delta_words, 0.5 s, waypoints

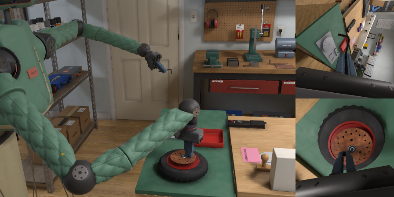R 150 726 1178, 1 100 0, -84 0 55, 9. L 78 557 1872, 58 48 -66, 25 -87 -42, 4. Base. Camera 809, -1 37 93, 100 4 0

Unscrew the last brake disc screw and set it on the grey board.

R right 0 ccw 35 close 9 L right 0 close 4 B500500500
